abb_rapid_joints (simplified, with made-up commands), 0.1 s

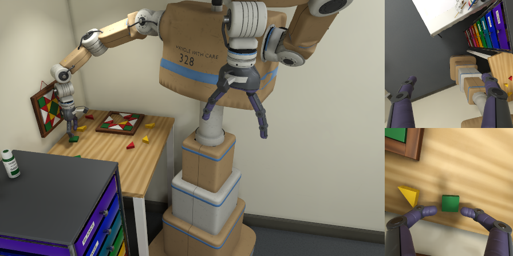R joints 17 70 -47 58 -55 -2 32, 223 -624 36, 0 1 -100, 80 60 1, 41, tips 0 -29 130, 0 29 131. L joints 137 22 -122 85 -84 44 -127, 410 257 480, 0 0 -100, 0 -100 0, 126, tips 0 75 146, 0 -74 147. Torso joints 654. Base. Camera 983 476 840, -74 -43 -53, -51 86 3
T_ROB_R: MoveAbsJ [16.7,69.6,-46.8,58.4,-55.2,-1.9,31.9], v10, fine, tool0;
T_ROB_R: g_MoveTo 40.9;
T_ROB_R: Set_thumb [0.0,-29.0,129.8];
T_ROB_R: Set_index [0.0,28.5,130.6];
T_ROB_L: MoveAbsJ [137.5,22.0,-122.4,85.5,-83.9,43.7,-126.9], v10, fine, tool0;
T_ROB_L: g_MoveTo 126.1;
T_ROB_L: Set_thumb [0.0,74.6,146.0];
T_ROB_L: Set_index [0.0,-74.0,146.6];
Set_torso [654.5];
Set_base [0.0,0.0,0.0];

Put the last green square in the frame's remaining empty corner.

T_ROB_R: MoveAbsJ [19.6,67.6,-47.5,54.8,-56.7,-3.2,30.7], v150, fine, tool0;
T_ROB_R: g_MoveTo 41.1;
T_ROB_R: Set_thumb [0.0,-29.3,130.1];
T_ROB_R: Set_index [0.0,29.3,130.6];
T_ROB_L: MoveAbsJ [137.5,22.1,-122.3,85.7,-83.9,43.7,-126.8], v10, fine, tool0;
Set_base [0.1,-0.1,0.0];
